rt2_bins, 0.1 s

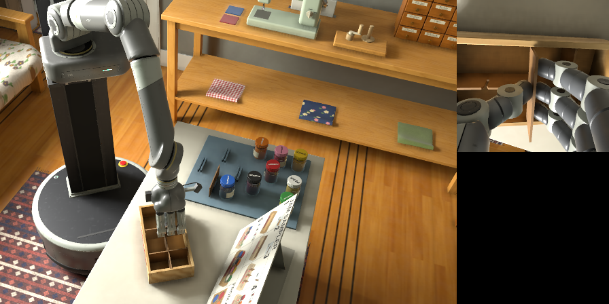R 716 158 875, 13 0 -99, 99 -11 13, 0, tips 0 -11 176, 30 10 177, 0 9 178, -30 9 178. Base. Camera 1603 -92 2087, -65 31 -69, 35 93 8

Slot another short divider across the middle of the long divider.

0 128 128 124 128 128 128 255 128 128 128 128 128 128 128 128 128 128 128 128 128 128 128
